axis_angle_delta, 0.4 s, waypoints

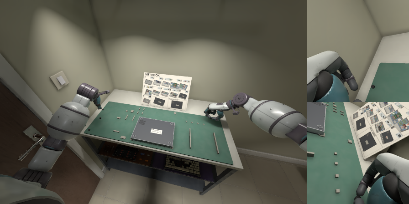R 781 -288 66, -4 -1 -100, 52 86 -3, 0, tips 24 43 134, 27 71 136, 8 55 79. L 645 559 149, 5 5 -100, -70 -71 -7, 10, tips 24 -36 133, 26 -80 135, 8 -54 93. Base. Head 13 41. Camera 131 18 721, 74 17 -65, 22 -98 0

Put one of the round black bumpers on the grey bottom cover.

right position: -5.0 14.6 0.8; rotation: 0.02 -0.03 -1.00 29.5; thumb: 0.1 0.8 -0.3; index: 0.1 -0.7 -0.4; middle: 0.0 0.0 0.1
left position: 0.0 0.0 0.0; gripper: 1.0; thumb: 0.0 0.0 0.0; index: 0.0 0.0 0.0; middle: 0.0 0.0 0.0
base: 0.0 0.0 0.0
head: -0.1 0.0
